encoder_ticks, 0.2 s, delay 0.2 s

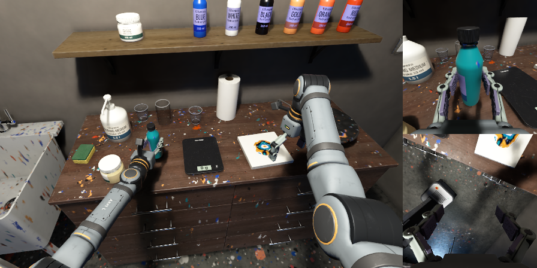R joints 64 -17 39 -8 -105 145, 655 -54 1129, 0 -1 -100, 75 -66 0, 106. L joints 3 25 76 -70 -7 -84, 646 440 1014, 96 23 -16, 23 -97 0, 48. Torso joints 881. Head 21 42. Camera 134 33 1622, 69 27 -67, 36 -93 0
2781,1859,2496,1962,858,3694,106,2080,2331,2913,1251,1964,1096,48,881,2288,2526

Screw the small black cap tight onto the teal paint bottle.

2780,1859,2498,1962,857,3694,106,2114,2285,2872,1265,1765,1074,39,881,2288,2526
